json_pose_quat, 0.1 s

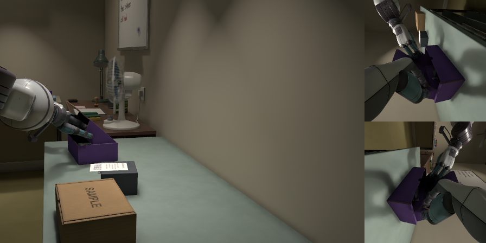R 731 -23 118, 86 -2 -52, 7 99 8, 0, tips 22 48 152, 31 65 154, 6 69 153. L 733 189 122, 86 2 -51, -7 100 -7, 0, tips 21 -47 153, 29 -65 153, 6 -67 154. Base. Camera 434 -1321 416, 47 86 -18, 88 -47 4
{"right": {"position": [0.731, -0.023, 0.118], "rotation": [0.491, 0.051, 0.869, 0.017], "gripper": 0.000, "thumb": [0.022, 0.048, 0.152], "index": [0.031, 0.065, 0.154], "middle": [0.006, 0.069, 0.153]}, "left": {"position": [0.733, 0.189, 0.122], "rotation": [0.493, -0.046, 0.869, -0.013], "gripper": 0.000, "thumb": [0.021, -0.047, 0.153], "index": [0.029, -0.065, 0.153], "middle": [0.006, -0.067, 0.154]}, "base": [0.000, 0.000, 0.000]}

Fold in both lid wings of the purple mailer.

{"right": {"position": [0.732, -0.027, 0.117], "rotation": [0.489, 0.053, 0.871, 0.013], "thumb": [0.024, 0.059, 0.148], "index": [0.029, 0.055, 0.150], "middle": [0.006, 0.066, 0.152]}, "left": {"position": [0.735, 0.191, 0.119], "rotation": [0.491, -0.047, 0.870, -0.010], "thumb": [0.023, -0.063, 0.146], "index": [0.029, -0.056, 0.150], "middle": [0.007, -0.060, 0.151]}}
